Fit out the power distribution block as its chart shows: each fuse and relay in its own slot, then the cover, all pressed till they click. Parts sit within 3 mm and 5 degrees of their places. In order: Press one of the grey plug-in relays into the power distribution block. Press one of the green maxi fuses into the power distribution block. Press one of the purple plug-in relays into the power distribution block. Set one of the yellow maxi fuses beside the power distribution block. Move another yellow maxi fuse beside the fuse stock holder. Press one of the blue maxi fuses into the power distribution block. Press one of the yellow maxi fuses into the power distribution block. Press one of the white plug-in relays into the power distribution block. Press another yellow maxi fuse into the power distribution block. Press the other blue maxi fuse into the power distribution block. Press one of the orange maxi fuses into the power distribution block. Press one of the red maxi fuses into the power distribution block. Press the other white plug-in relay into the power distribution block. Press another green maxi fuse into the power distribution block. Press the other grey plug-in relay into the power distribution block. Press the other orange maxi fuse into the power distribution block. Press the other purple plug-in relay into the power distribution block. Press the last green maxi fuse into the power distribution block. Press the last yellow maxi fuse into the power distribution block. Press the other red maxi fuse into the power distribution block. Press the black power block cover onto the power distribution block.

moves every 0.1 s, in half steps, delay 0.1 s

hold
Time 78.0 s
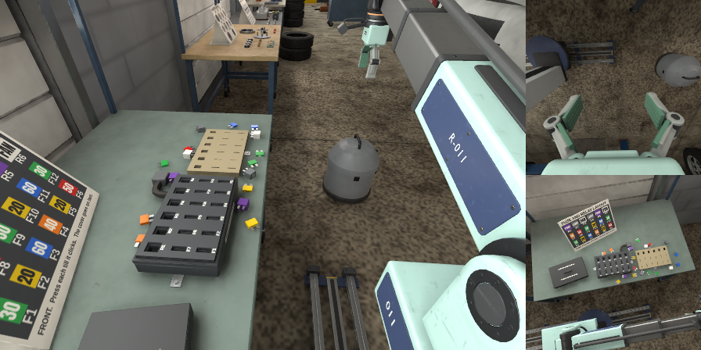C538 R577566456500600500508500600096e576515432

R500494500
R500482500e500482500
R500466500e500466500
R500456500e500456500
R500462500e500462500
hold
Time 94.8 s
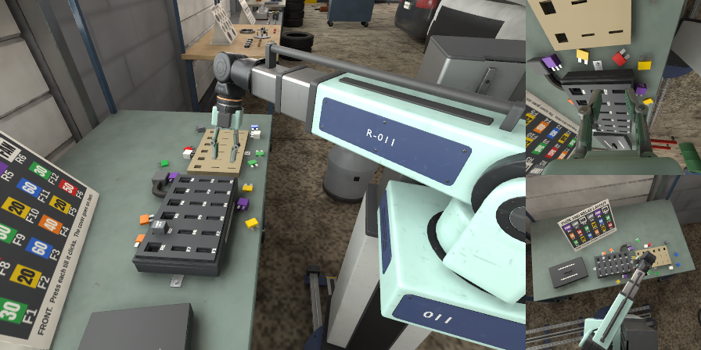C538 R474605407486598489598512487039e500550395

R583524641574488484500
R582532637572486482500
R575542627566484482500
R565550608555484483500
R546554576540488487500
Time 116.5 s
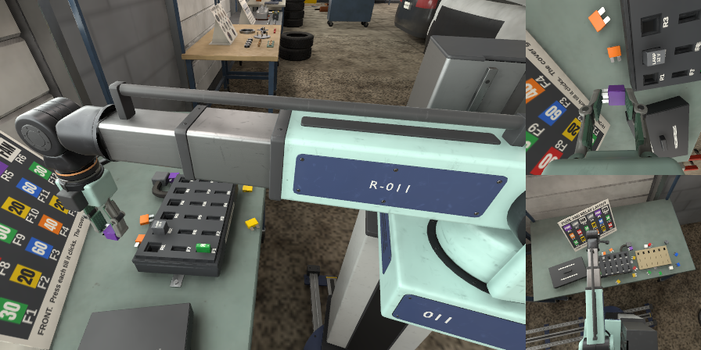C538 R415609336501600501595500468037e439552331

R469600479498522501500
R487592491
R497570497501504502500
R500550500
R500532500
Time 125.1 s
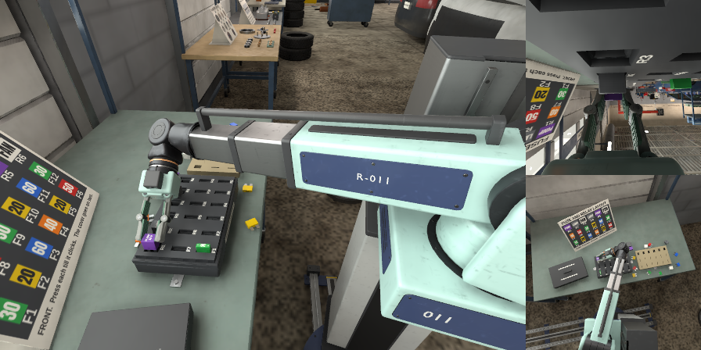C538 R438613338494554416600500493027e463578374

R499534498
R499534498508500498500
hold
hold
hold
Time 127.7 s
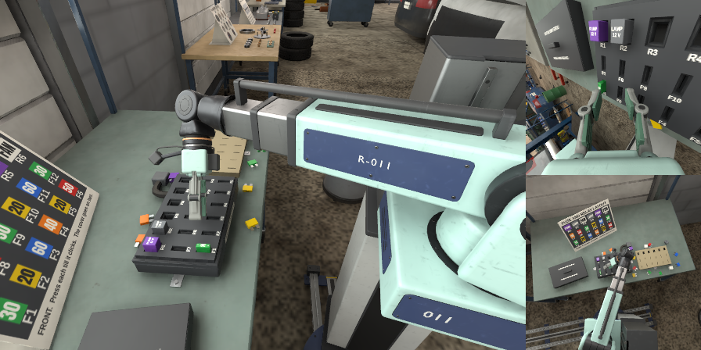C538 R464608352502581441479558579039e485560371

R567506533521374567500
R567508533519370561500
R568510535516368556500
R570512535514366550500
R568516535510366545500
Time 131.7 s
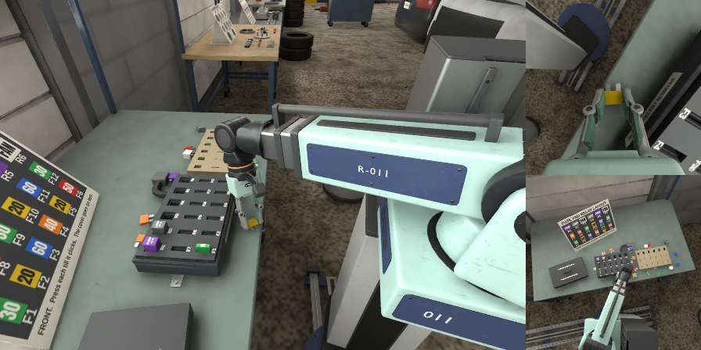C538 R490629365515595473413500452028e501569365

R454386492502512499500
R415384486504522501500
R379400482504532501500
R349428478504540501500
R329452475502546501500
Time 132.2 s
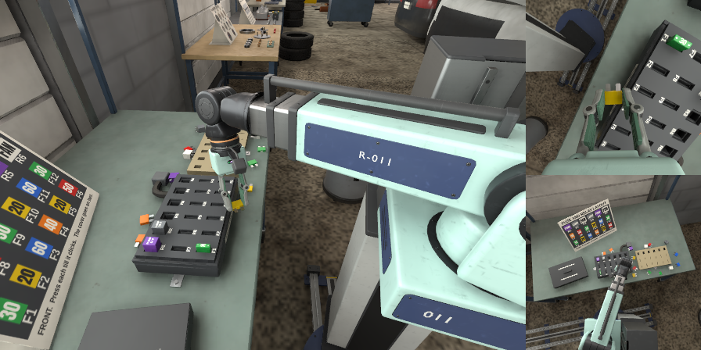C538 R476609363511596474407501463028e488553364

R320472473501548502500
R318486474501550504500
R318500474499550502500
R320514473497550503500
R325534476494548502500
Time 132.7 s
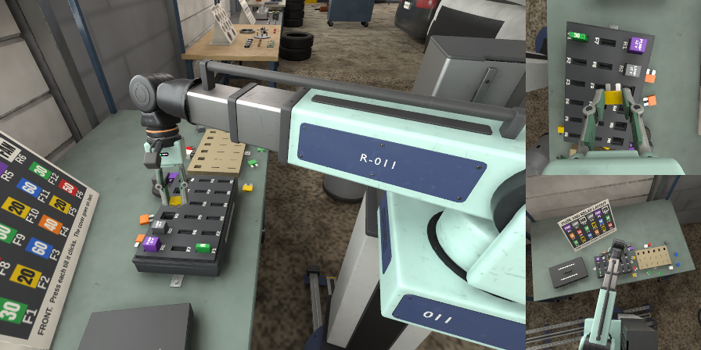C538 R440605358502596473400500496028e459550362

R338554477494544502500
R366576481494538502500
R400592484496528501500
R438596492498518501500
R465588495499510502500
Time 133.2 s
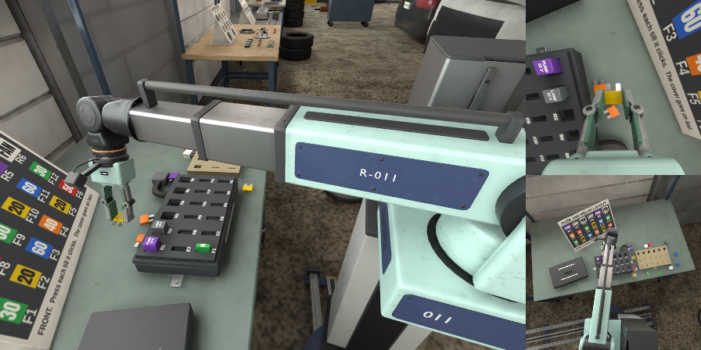C538 R412617354494595470402501522028e438563361

R483570498
R494552500
R498532501
R500520500
hold
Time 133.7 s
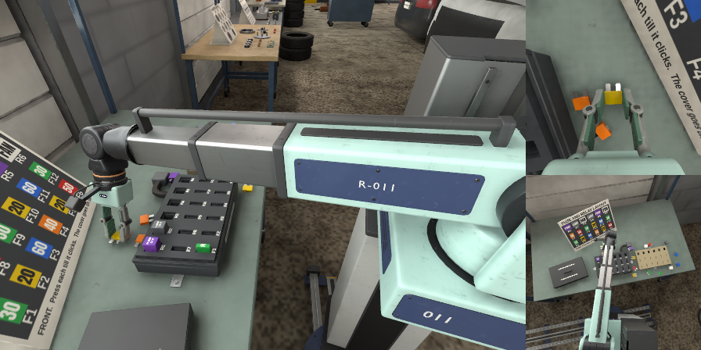C538 R409630353492595470403500525028e437572361

R500504500
hold
hold
R500500500500500500512
hold
hold
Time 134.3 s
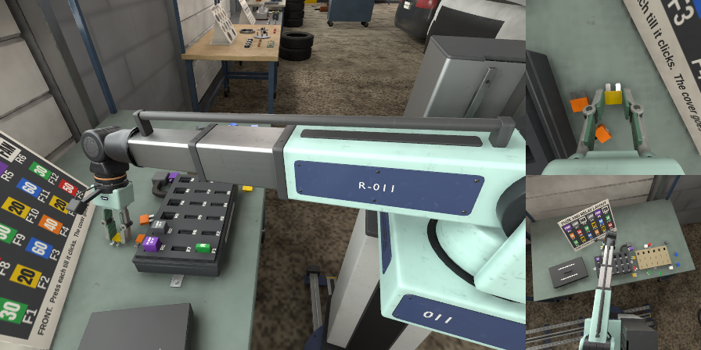C538 R409630353492595470403500525029e437573361

hold
R500498500
R502478499
R505454503501504498500
R523420514503512495500
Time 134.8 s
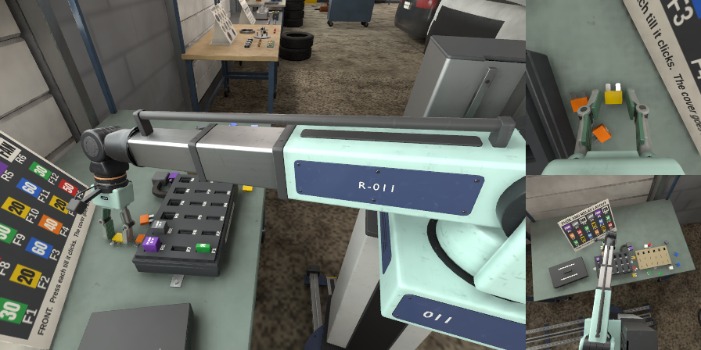C538 R409629353492595470403500525041e437570361

R545398529504524493500
R582402550506540490500
R614422568509556487505
R637448582510568483500
R647468588512574482500
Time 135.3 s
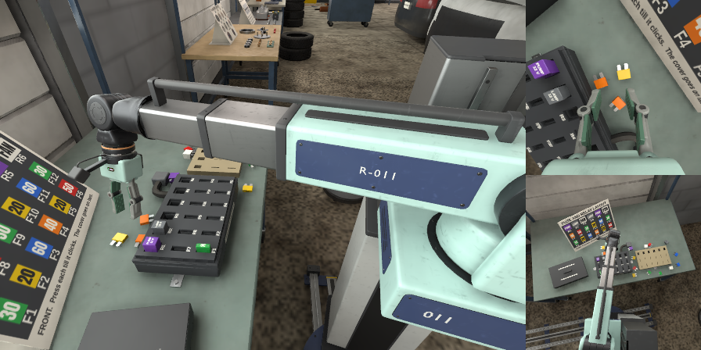C538 R423611362491597476412504547041e453554366

R652484591512576482500
R652494593512576482500
R652502593512576482500
R652510593514578484500
R650518593514578484500
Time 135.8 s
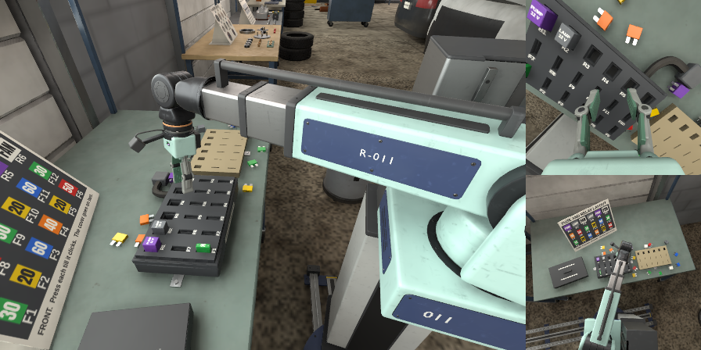C538 R453609380493599487449508586046e480552374

R650524591515578486500
R638536586513572488500
R623548576511564489500
R590554554508546492500
R555552534507528494500
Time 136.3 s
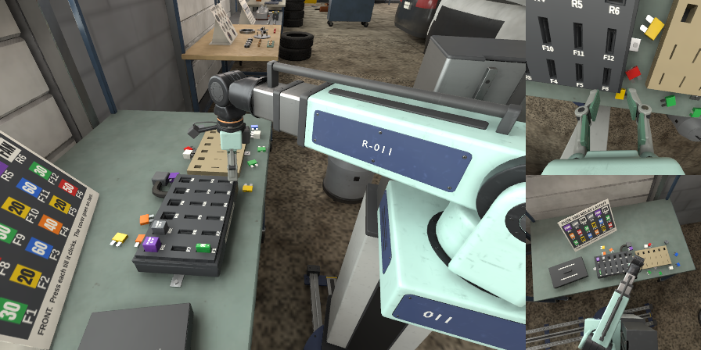C538 R481615397498600498498502600046e501557382

R526538518
R510522507
hold
hold
R500500500
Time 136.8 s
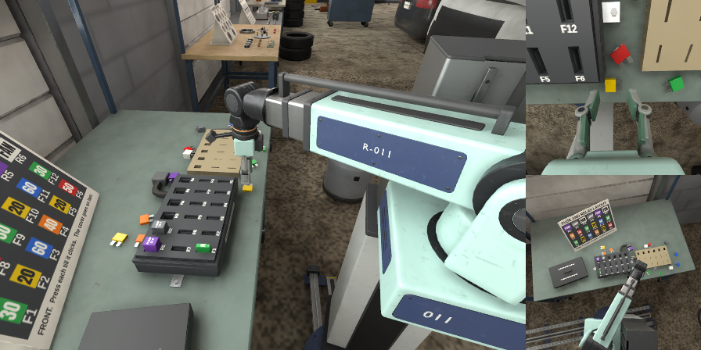C538 R486621401500600500506500600046e504561383

hold
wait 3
R500518500500502500500
R500534500500504500500
R501546502
R501548502
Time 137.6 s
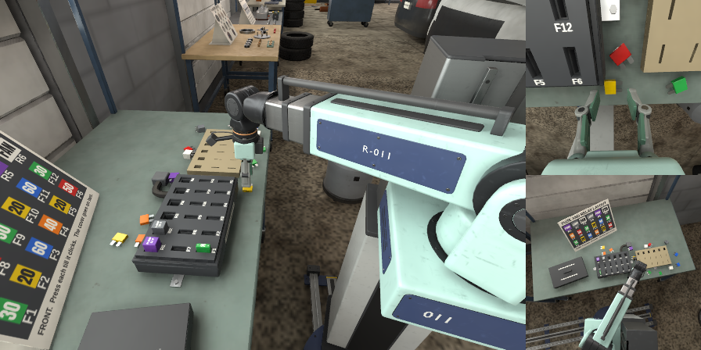C538 R486625401500600500507500600046e503565383

R500542500
R500532500
R500522500
R500514500
hold
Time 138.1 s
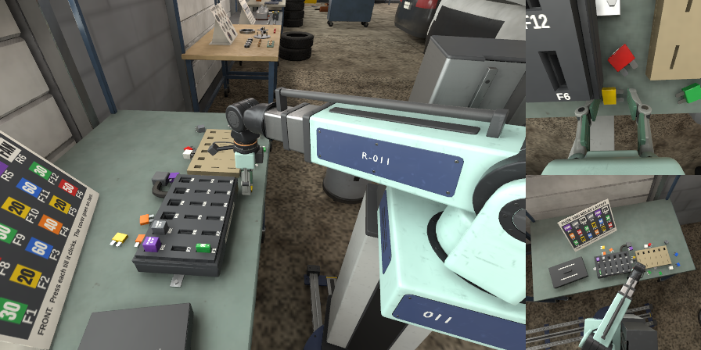C538 R486631401500600500508500600046e503570383

hold
R500502500500500500486
hold
hold
hold
hold
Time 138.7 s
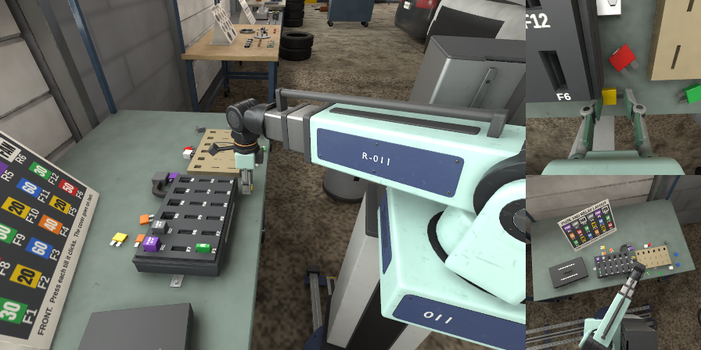C538 R486631400500600500508500600034e503570383

hold
R499504502500500500496
hold
hold
R499486502
R499462502
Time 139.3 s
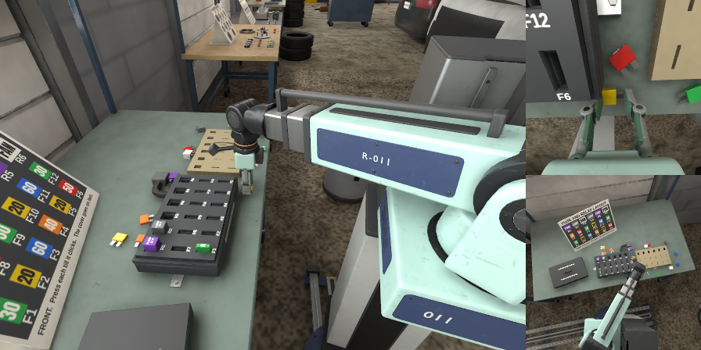C538 R486631401500600500508500600034e503570383

R499430502
R494410502500498500500
R476414511500490500500
R452430522500480500500
R415456538500466500500
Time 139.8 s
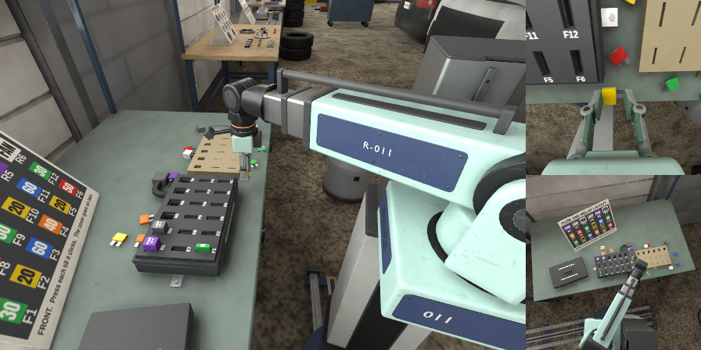C538 R483616402500600500503500600034e501557385

R383478551500454500500
R359494562500444500500
R348504567500440500500
R343510569500438500500
R343514571500438500500
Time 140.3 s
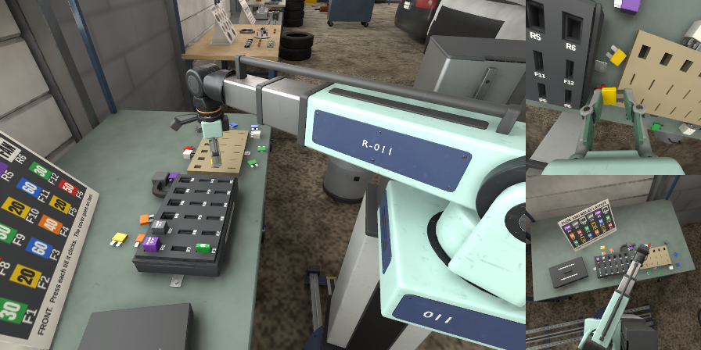C538 R456614414501600500467500594034e475556398

R348518567501438502500
R358522564501442502500
R376536555501450502500
R398548545501460502500
R433562529500474500500
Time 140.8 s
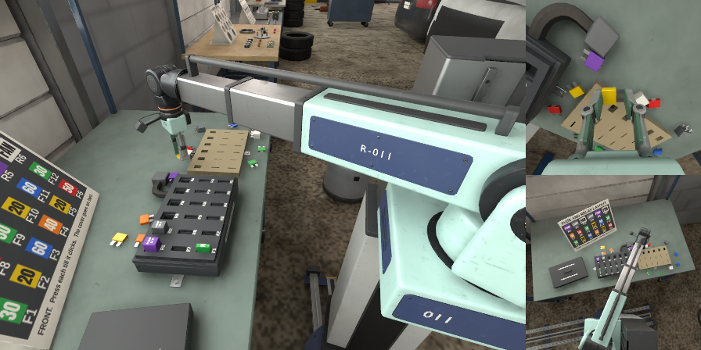C538 R429620426500600500434500575034e448561411

R463566516500484500500
R485556506
R494544502
R498528501
R500516500
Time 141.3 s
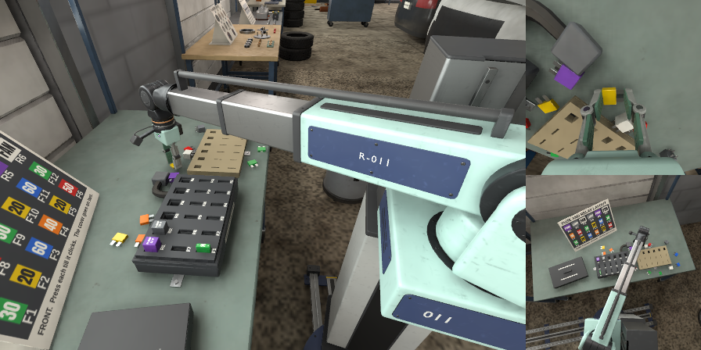C538 R424630428501600500429500570034e443570413

R500508500
hold
hold
R500502500
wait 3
R500502500500500500512
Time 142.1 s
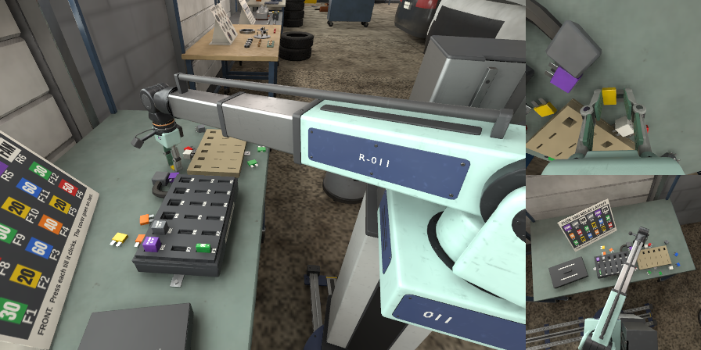C538 R424631428500600500429500570034e443571413

hold
hold
hold
R500496500
R506480498497500503500
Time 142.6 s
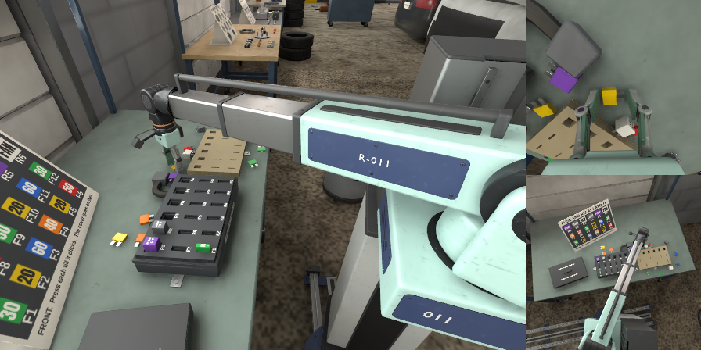C538 R424631428500600500429500570046e443571413

R515458496493500506500
R544434488481500514500
R575416477467498524494
R602416470458496535500
R609424466457494541500
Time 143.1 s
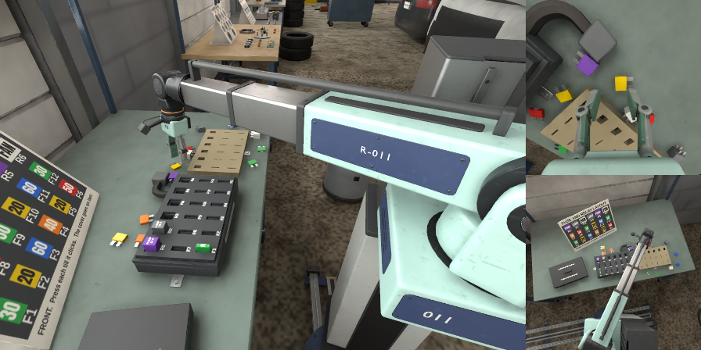C538 R434619425489598485428503569040e458561417

R591450470467494538500
R564476478477496529500
R536492488486498516500
hold
hold
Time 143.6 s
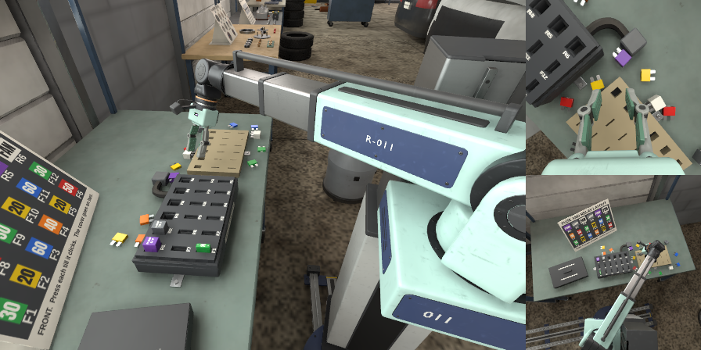C538 R447613421472591469426500567040e479560420

hold
hold
B499500500
B493499498
B482496494
B470492489
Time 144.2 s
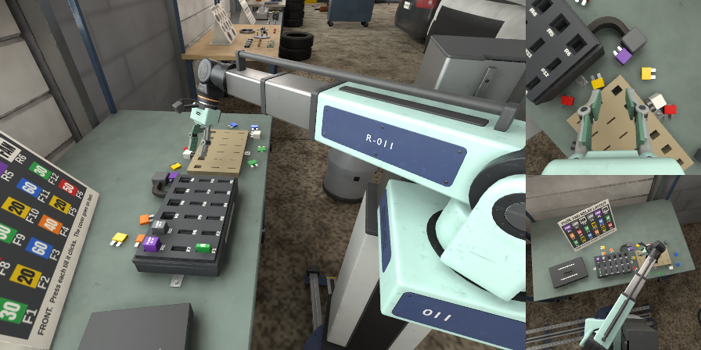C538 R448613425472591469427500568040e481560424

B459489485
B449488481
B443486479
B440483477
B440482477
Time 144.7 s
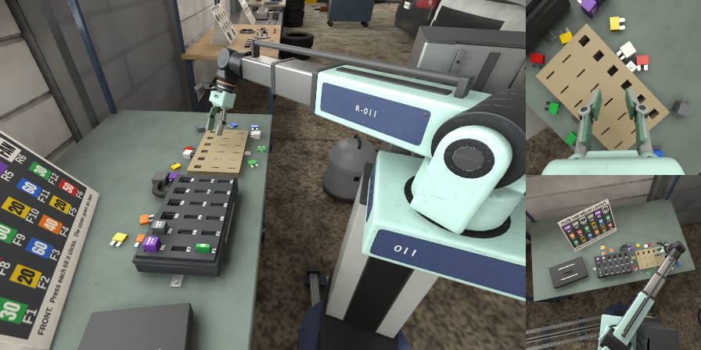C538 R458613464469591471432500573040e490560460

B443481478
B449482480
B456485483
B466488487
B477491491
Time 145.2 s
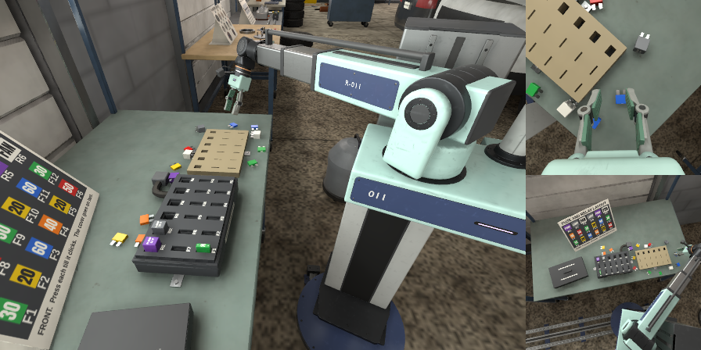C538 R469613500467591473437501578040e501560495

B489495496
hold
hold
hold
hold
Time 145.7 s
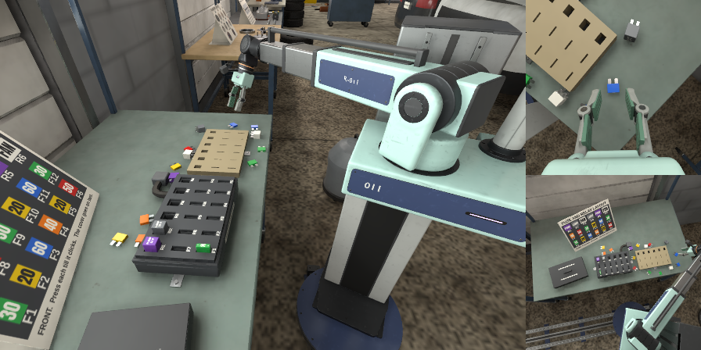C538 R469613504467591473438500578040e501560498

hold
hold
R500516500
R501530498
R501540498
R501538498
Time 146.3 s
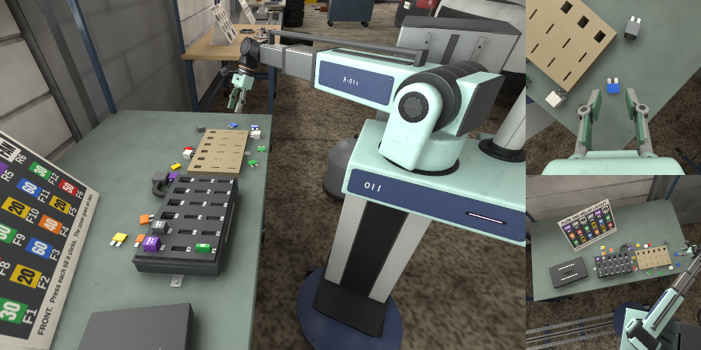C538 R470617504467591473437501578040e502563498

R500526500
R500514500
hold
hold
hold
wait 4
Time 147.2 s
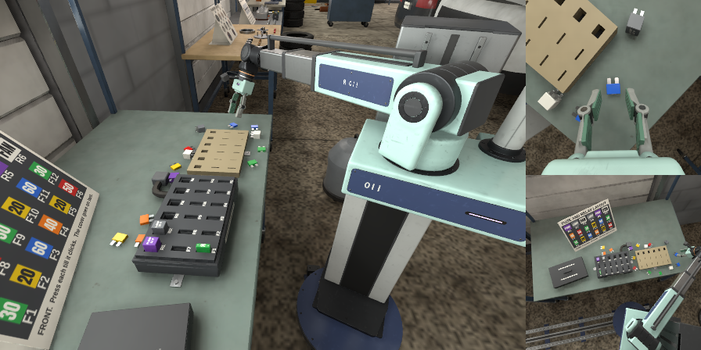C538 R470620504467591473438500578040e502566498

R500518500501498502500
R502534501501496502500
R502546501
R501548502
R500542500
R500532500
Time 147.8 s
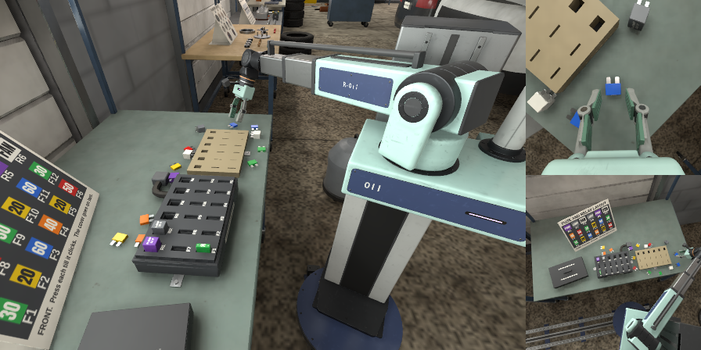C538 R470627504467590473436500577040e502573498

R500522500
R500514500
hold
hold
R500504500500500500485
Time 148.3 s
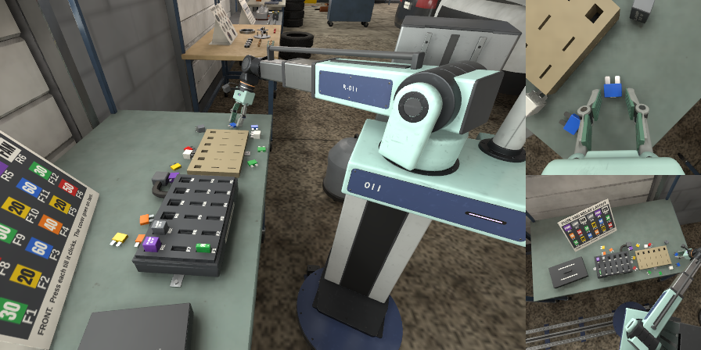C538 R470630504467590473436500577040e502575498

hold
hold
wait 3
R498504501502500499496
hold
hold
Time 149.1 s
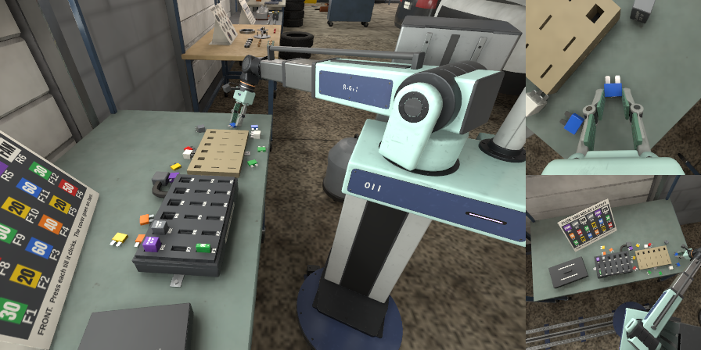C538 R470630504467590473436500577028e502575498

R498486494498502499500
R500466484493506498500
R499442451484520494500
R499430415473534491500
R498432382463546485500
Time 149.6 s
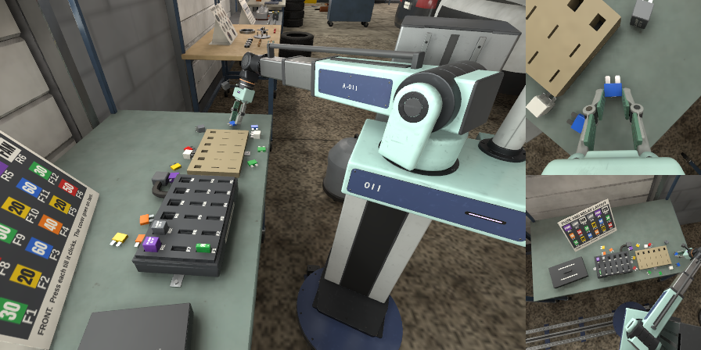C538 R470625500467590471441505581028e502569494

R500442359455554479500
R501454346449558475500
R499462340446558471500
R499470338445558467500
R498474337444556464500
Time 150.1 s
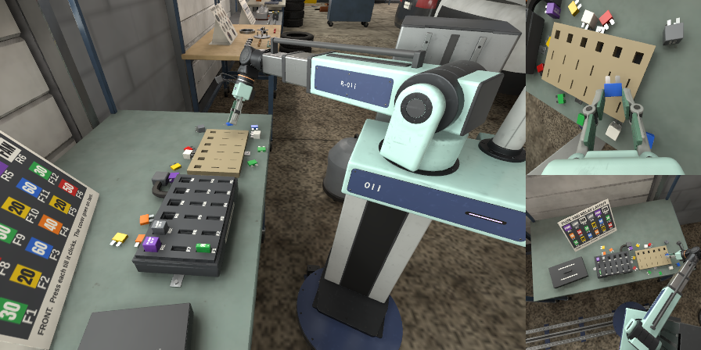C538 R470614471467583456478539590028e504564474

R498476337445556459500
R498478337446554455500
R498480337447552450500
R498484337448550446500
R496486337449546444500
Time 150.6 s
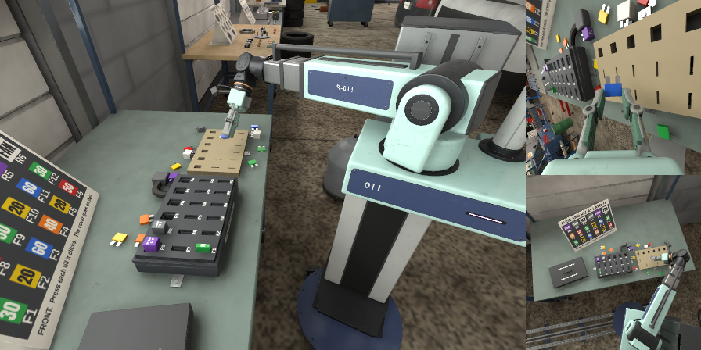C538 R469609437470573439527568569028e503565452

R496486337449544442500
R496488337451542437500
R496488337453540434500
R498488337455538429500
R498490337457536427500
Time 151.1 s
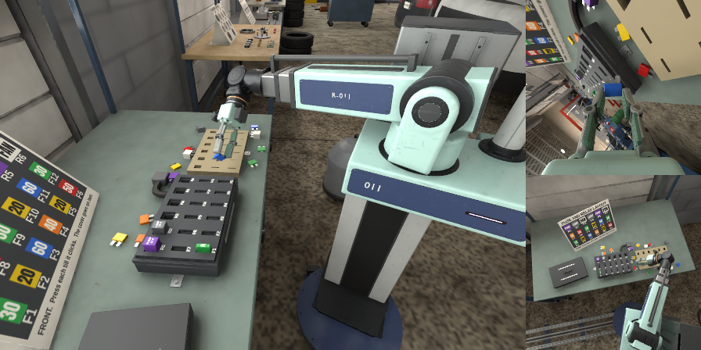C538 R469607404478561424571563530028e500568430

R496492337458534424500
R497494339460530424500
R495500348465526425500
R497506364471522431500
R496516397479516446500
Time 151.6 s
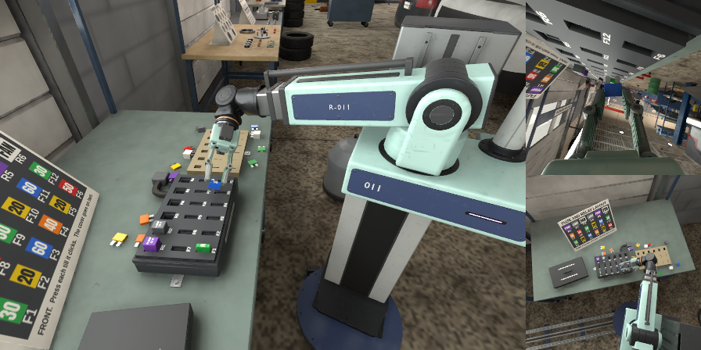C538 R468606372489548413598521500028e496573409

R498524432486510464500
R498522463
R498514484495502491500
hold
hold
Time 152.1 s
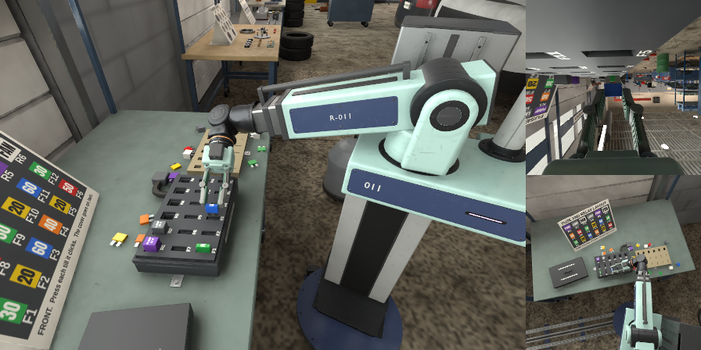C538 R468609360494542410600500493028e494578403

hold
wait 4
R501506502500500500490
R501512502
R501518502
R500522500
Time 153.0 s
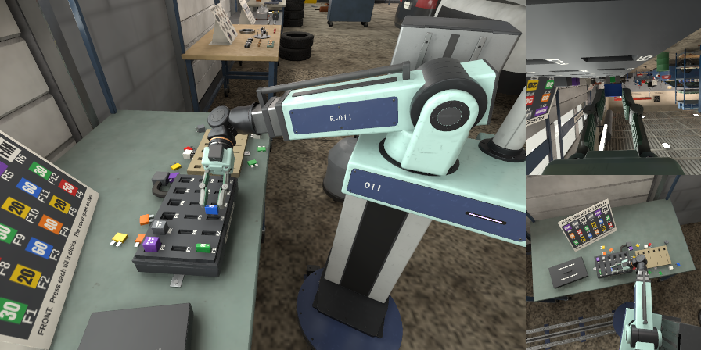C538 R468610360494542409600500493028e494579404

R500526500
R500528500502500501500
R500528500
R500532500506500500500
R498530499
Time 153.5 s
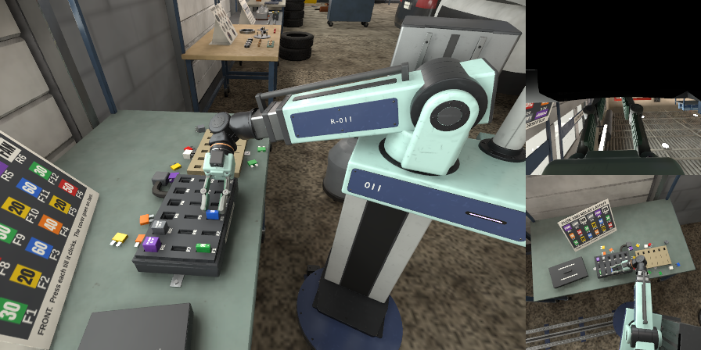C538 R468614360493541409600501493028e494583404

R498526499508500498500
R498524499
hold
hold
hold
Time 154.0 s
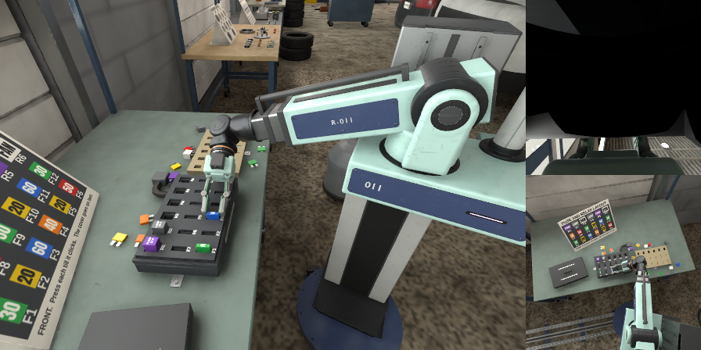C538 R468616360493542409600501493028e494584404

R498510501506500498500
R498502501502500499512
R498500501
hold
hold
R502496501
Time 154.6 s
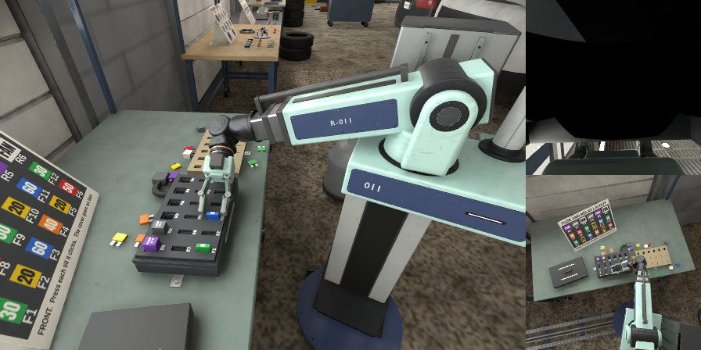C538 R468616361493542409600500493040e493584404

R496484509507500502500
R486470523516498506500
R467466553537492513500
R448472583557486519500
R430482609573482525500
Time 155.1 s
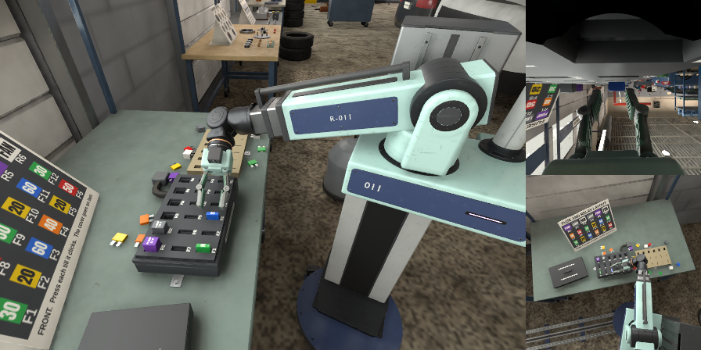C538 R465612366493552415600505495040e490573406

R422492623583476529500
R417498629590472531500
R416502631592468533500
R416506631592462533500
R418510631592460531500
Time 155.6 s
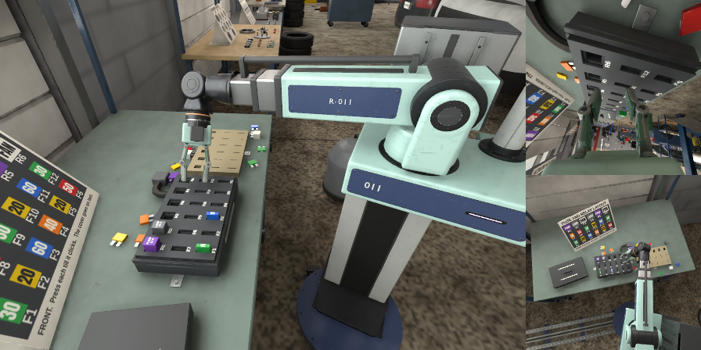C538 R449610390490589456595521521040e477557406

R418516631593456528500
R420520630592454526500
R425526620587454523500
R432532608580458517500
R450536580561468512500
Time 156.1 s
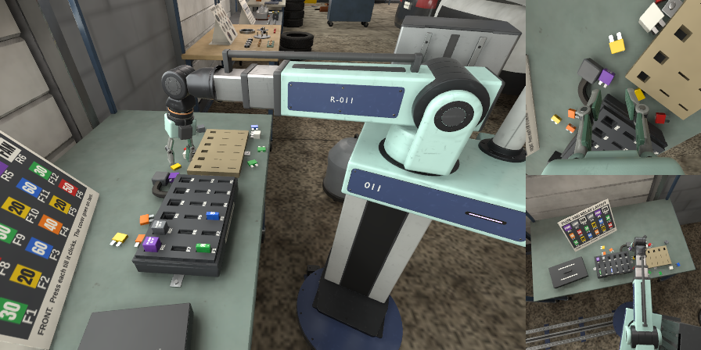C538 R433614416477597510579512560040e470558403

R465538553542478509500
R481528528524488506500
hold
R499508502504498501500
R500504500
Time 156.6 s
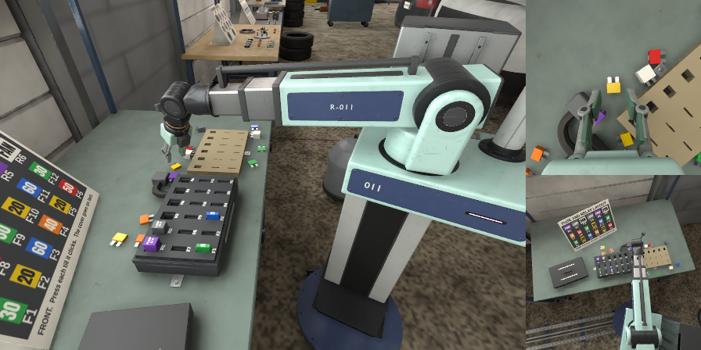C538 R427619425470591530571500571040e469565401

hold
hold
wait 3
R500518500
R501534502
R501546502
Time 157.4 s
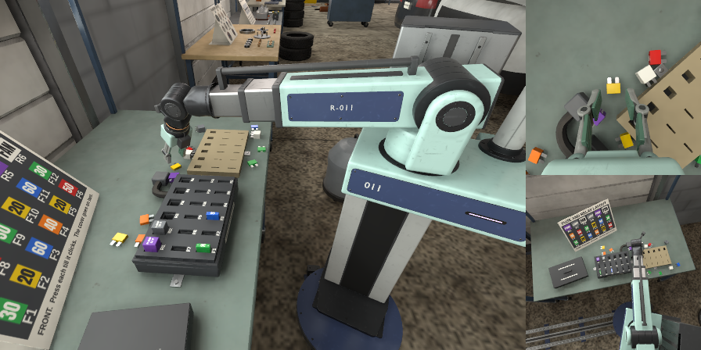C538 R428621425470591530570500571040e469567401

R500548500
R500542500
R500534500
R500522500
R500514500
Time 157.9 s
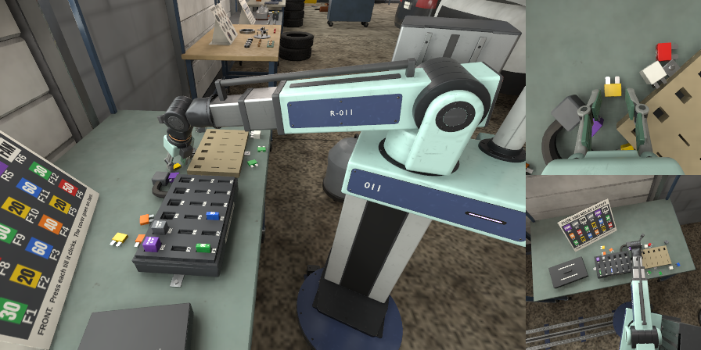C538 R427630425470590530570500571040e468574401

hold
hold
R500504500500500500490
R500504500500500500490
R500504500500500500490
